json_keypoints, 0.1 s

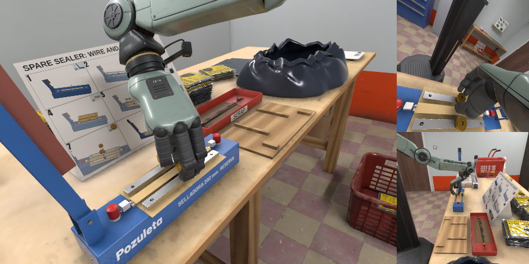R 92 551 98, 0 0 -100, -74 -67 0, 27, tips 19 33 148, 31 79 150, 8 79 150, -13 48 80. Base. Camera -239 406 352, 83 28 -48, 27 -96 -9
{"arm": {"points": [91.1, 550.5, 217.9, 109.0, 566.5, 98.0, 74.1, 534.8, 97.8], "thumb": [19.0, 32.8, 148.4], "index": [30.9, 78.6, 150.1], "middle": [8.2, 79.4, 150.1], "ring": [-13.3, 48.2, 79.8]}, "base": [0.0, 0.0, 0.000]}

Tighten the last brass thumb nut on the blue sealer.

{"arm": {"points": [91.0, 550.8, 217.6, 105.7, 563.4, 97.7, 77.1, 538.5, 97.6], "thumb": [19.0, 36.2, 148.4], "index": [30.9, 72.9, 150.1], "middle": [8.2, 73.2, 150.1], "ring": [-13.3, 48.2, 79.3]}, "base": [0.1, -0.1, 0.000]}
